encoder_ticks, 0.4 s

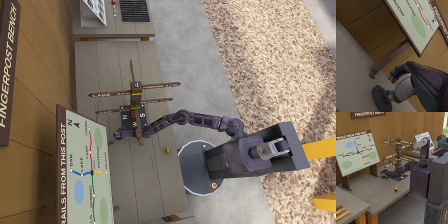R joints 73 30 -118 46 -28 -33 135, 735 -288 33, 64 -19 -74, 76 0 65, 24, tips 11 23 104, 20 58 105, 5 59 106, -9 34 56, -18 33 50. Torso joints 541. Base. Camera 710 31 1303, -25 -32 -91, -96 18 20
2874,2390,703,2575,1726,1670,3587,24,11,23,104,20,58,105,5,59,106,-9,34,56,-18,33,50,541,0,0,2048

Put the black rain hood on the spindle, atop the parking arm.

2897,2362,676,2679,1831,1566,3499,29,14,17,105,20,59,105,5,59,106,-9,34,56,-18,33,50,541,0,0,2048
